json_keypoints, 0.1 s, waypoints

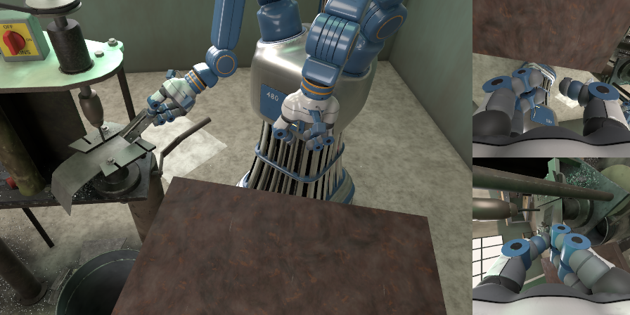R 576 -136 197, 80 -35 -48, -48 11 -87, 0, tips 0 -11 115, 15 6 119, -15 7 119. L 497 245 276, 9 -8 -99, 69 -72 12, 19, tips 0 21 108, 15 -20 109, -15 -20 109. Camera 1000 496 771, -54 -46 -71, -64 77 0
{"right": {"points": [479.5, -93.4, 255.2, 580.3, -136.9, 205.8, 570.7, -134.7, 188.4], "thumb": [0.0, -11.4, 115.0], "index": [15.3, 6.1, 118.7], "middle": [-15.2, 6.6, 118.9]}, "left": {"points": [485.5, 253.8, 395.6, 510.1, 230.8, 278.8, 483.6, 258.5, 274.1], "thumb": [0.0, 21.4, 107.7], "index": [15.3, -19.9, 109.1], "middle": [-15.2, -19.7, 109.1]}}

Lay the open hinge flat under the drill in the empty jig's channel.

{"right": {"points": [479.7, -94.6, 254.5, 580.5, -138.0, 205.1, 570.9, -135.9, 187.7], "thumb": [0.0, 5.7, 101.9], "index": [15.3, -6.6, 110.9], "middle": [-16.1, -6.3, 111.0]}, "left": {"points": [485.1, 253.1, 394.7, 509.7, 230.1, 277.9, 483.1, 257.8, 273.3], "thumb": [0.0, 22.6, 107.4], "index": [15.3, -20.3, 108.8], "middle": [-15.2, -19.9, 109.0]}}
